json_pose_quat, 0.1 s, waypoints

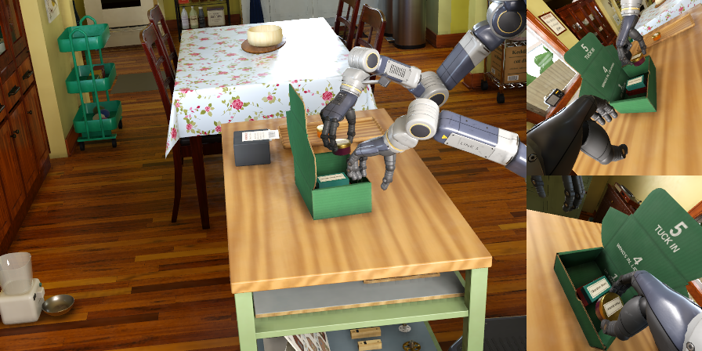R 580 -38 135, -1 0 -100, 80 61 -1, 48, tips 15 14 124, 24 77 125, 7 77 126, -10 42 56, -22 41 51. L 537 248 152, 11 -13 -99, -66 73 -17, 52, tips 15 -13 125, 21 -80 125, 4 -80 125, -13 -81 122, -28 -82 109. Base. Camera 778 1797 866, 1 -91 -40, -100 2 -7
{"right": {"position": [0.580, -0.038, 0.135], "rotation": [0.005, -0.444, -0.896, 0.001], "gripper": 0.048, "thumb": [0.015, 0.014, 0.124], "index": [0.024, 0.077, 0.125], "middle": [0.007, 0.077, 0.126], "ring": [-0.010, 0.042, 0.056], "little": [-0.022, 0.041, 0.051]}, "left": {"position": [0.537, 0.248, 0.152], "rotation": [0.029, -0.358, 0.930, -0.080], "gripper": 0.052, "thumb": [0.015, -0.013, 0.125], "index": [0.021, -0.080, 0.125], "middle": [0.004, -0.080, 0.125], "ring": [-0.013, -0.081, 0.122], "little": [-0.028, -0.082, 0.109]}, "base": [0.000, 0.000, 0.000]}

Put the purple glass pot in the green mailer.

{"right": {"position": [0.592, 0.062, 0.135], "rotation": [0.004, -0.440, -0.898, 0.001], "gripper": 0.034, "thumb": [0.016, 0.027, 0.123], "index": [0.023, 0.071, 0.125], "middle": [0.007, 0.071, 0.124], "ring": [-0.011, 0.043, 0.056], "little": [-0.021, 0.041, 0.051]}, "left": {"position": [0.537, 0.247, 0.152], "rotation": [0.031, -0.356, 0.931, -0.078], "thumb": [0.015, -0.013, 0.124]}}
